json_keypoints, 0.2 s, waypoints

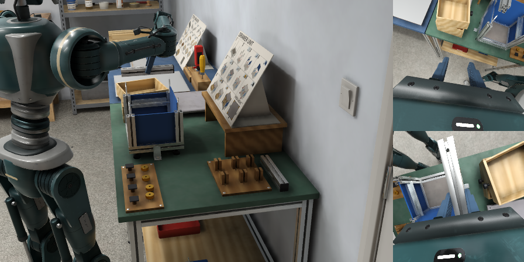R 544 -41 1098, -24 24 -94, 71 70 0, 30. L 354 323 1151, 50 -41 -76, -64 -77 0, 46. Base. Camera -870 -1246 1641, 75 52 -41, 56 -83 -2
{"right": {"points": [573.0, -69.3, 1211.0, 526.6, -57.9, 1098.1, 562.0, -23.1, 1098.0]}, "left": {"points": [294.9, 372.8, 1242.5, 333.2, 298.2, 1150.6, 375.5, 348.5, 1150.9]}, "base": [0.0, 0.0, 0.000]}

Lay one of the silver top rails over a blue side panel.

{"right": {"points": [572.4, -69.0, 1192.6, 536.6, -47.3, 1079.7, 551.0, -32.9, 1079.7]}, "left": {"points": [294.6, 372.5, 1242.4, 332.9, 298.0, 1150.4, 375.2, 348.3, 1150.7]}, "base": [0.1, -0.1, 0.000]}
